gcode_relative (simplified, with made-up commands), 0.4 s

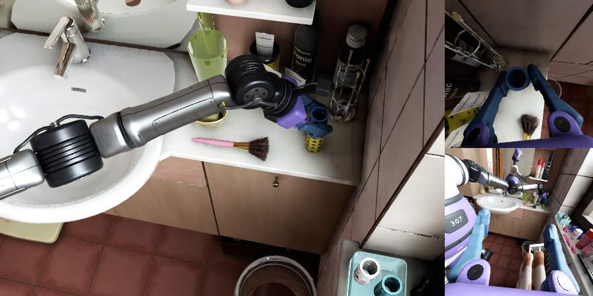R 483 -96 320, -29 95 -8, 95 28 -12, 100. L 588 797 115, 57 32 -76, 50 -87 1, 33. Camera 634 292 910, -22 42 -88, 93 36 -7

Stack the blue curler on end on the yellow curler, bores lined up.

T1 G91 G1 X0.0 Y-0.1 Z0.0
T2 G91 G1 X1.8 Y1.1 Z-7.8 A0.0 B0.0 C0.0 S53.4
